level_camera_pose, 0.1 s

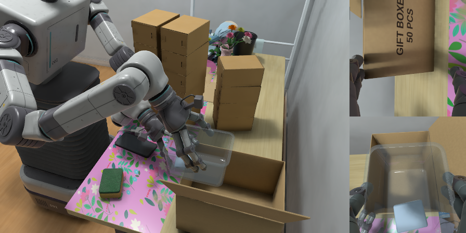R 70 484 486, 60 78 -20, -31 -1 -95, 105, tips 0 -63 146, 12 60 147, -12 59 147. L 20 644 614, 67 46 -58, -44 88 18, 126, tips 0 75 145, 12 -74 147, -12 -74 146. Camera 1444, 0 62 78, 100 0 0
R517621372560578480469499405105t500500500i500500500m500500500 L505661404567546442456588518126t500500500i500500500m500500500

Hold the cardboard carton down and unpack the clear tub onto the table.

R504621373560578481470500405090t500507501i500491501m500492501 L505662404567547442455587518117m500516505
